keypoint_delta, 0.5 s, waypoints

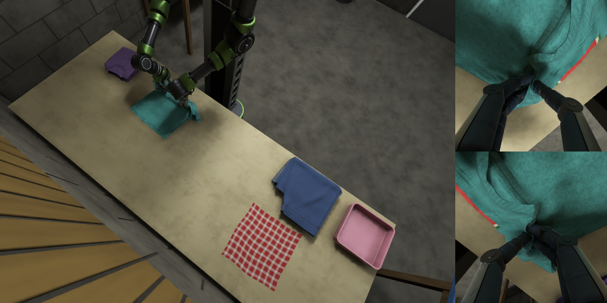R -263 1071 770, 0 100 0, -93 0 -37, 0, tips 0 -9 147, 12 5 148, -12 6 148. L -144 1067 675, 0 100 0, 14 0 99, 0, tips 0 10 147, 12 -7 148, -12 -5 148. Base. Camera 1113, 8 93 35, 100 -8 0

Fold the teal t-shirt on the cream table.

R502493503500500496491499493t500530482i500478488m500479488 L503492502495500495495499495t500471483i500521489m500522488 B500500500
